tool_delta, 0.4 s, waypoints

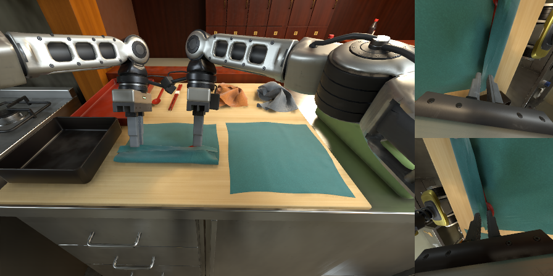R -24 280 326, -7 88 -46, 3 47 88, 14. L -176 286 330, -1 86 -50, -3 -50 -86, 14. Base. Head 0 40. Camera 316, 0 64 77, 100 0 0

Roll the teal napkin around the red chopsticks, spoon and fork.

R501500488494501499516 L500501487506500500516 B500500500
